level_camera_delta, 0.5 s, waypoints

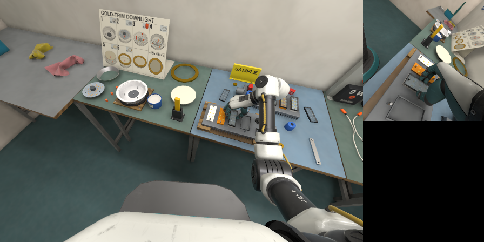R 251 590 427, 3 100 0, -95 3 31, 26, tips 15 25 124, 24 66 125, 6 66 124, -10 43 56, -22 42 51. Base. Camera 646, 0 83 56, 100 0 0

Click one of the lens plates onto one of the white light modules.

R500504502500500500486t502525492i498489496m500490497r499499502l500500500 B500501500
